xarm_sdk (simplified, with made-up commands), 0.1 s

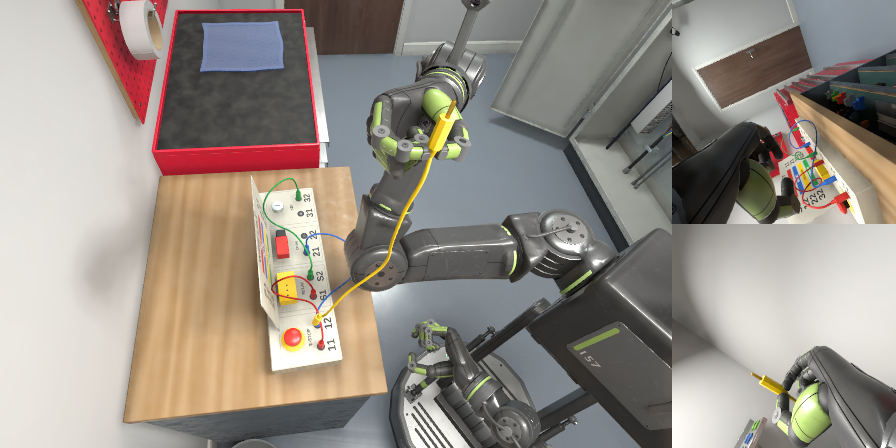R 354 -319 643, 43 89 18, 89 -45 10, 0, tips 18 37 106, 19 55 107, 6 45 62, -10 43 56, -22 42 51. L 297 -254 128, 60 -74 -31, 78 63 1, 15, tips 17 -26 106, 17 -68 108, 6 -44 74, -10 -40 66, -21 -39 59. Base. Camera 568 -195 901, -35 -40 -85, -81 58 6
right.set_servo_cartesian([354.5, -319.4, 642.9, 27.7, -78.0, -144.0])
right.set_gripper_position(0)
right.move_thumb(18.0, 37.0, 105.7)
right.move_index(18.7, 55.3, 107.2)
right.move_middle(6.4, 45.3, 62.4)
right.move_ring(-10.0, 43.4, 55.8)
right.move_little(-21.7, 41.7, 51.0)
left.set_servo_cartesian([297.1, -253.7, 128.1, 177.4, 72.1, 126.3])
left.set_gripper_position(136)
left.move_thumb(17.3, -25.7, 106.1)
left.move_index(17.3, -68.4, 107.8)
left.move_middle(6.5, -43.7, 74.3)
left.move_ring(-9.7, -39.8, 66.1)
left.move_little(-21.1, -39.4, 59.5)
base.move(0.0, 0.0, 0.0)

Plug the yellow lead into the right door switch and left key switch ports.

right.set_servo_cartesian([354.8, -320.2, 600.8, 28.8, -78.2, -144.7])
right.set_gripper_position(2)
right.move_thumb(18.6, 40.9, 103.9)
right.move_index(19.2, 50.8, 105.0)
right.move_middle(6.4, 45.4, 62.4)
right.move_ring(-10.4, 43.0, 55.7)
right.move_little(-21.1, 41.0, 51.2)
left.set_servo_cartesian([296.7, -253.6, 128.2, 177.4, 72.1, 126.4])
left.move_thumb(17.2, -25.7, 106.1)
left.move_index(17.0, -68.9, 107.8)
left.move_middle(5.7, -43.8, 74.6)
left.move_ring(-9.8, -39.8, 66.1)
left.move_little(-21.6, -39.3, 59.5)
